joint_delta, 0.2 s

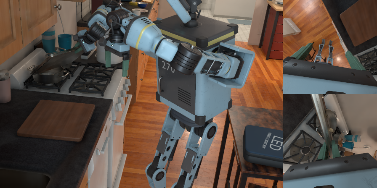R joints 154 70 -143 130 -117 109 33, 359 -496 245, 18 -73 -66, 17 -64 75, 14. L joints 115 9 -77 75 102 -108 70, 456 15 331, 0 0 -100, 0 -100 0, 110. Torso joints 510. Camera 1246 1121 876, -58 -69 -43, -78 62 6

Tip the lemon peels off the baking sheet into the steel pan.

R540616581475504520322486 L506501503503501498503500 T499
